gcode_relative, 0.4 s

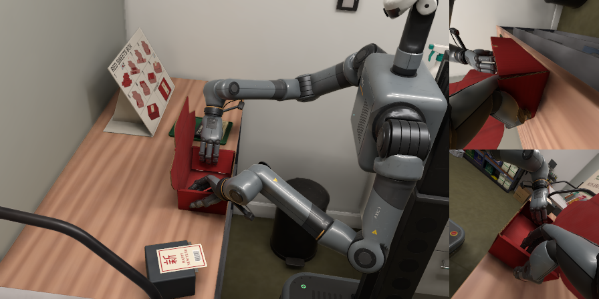R 546 -90 50, 0 3 -100, -1 100 3, 39, tips 17 20 124, 26 74 125, 6 76 125, -15 74 121. L 568 133 31, 77 11 -63, -8 99 8, 3, tips 16 -35 123, 24 -55 124, 6 -55 124, -13 -55 120. Base. Camera 389 1146 931, 8 -82 -56, -99 -14 6

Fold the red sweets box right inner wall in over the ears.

T1 G91 G1 X0.3 Y1.4 Z-13.5 A-3.0 B0.1 C-0.1 S27.8
T1 M100 (thumb) -0.3 5.2 -1.2
T1 M100 (index) -0.1 -3.9 -1.0
T1 M100 (middle) 0.0 -2.9 -1.2
T1 M100 (ring) 0.3 0.0 0.0
T2 G91 G1 X0.0 Y0.0 Z0.0 A0.0 B0.0 C0.0 S0.0
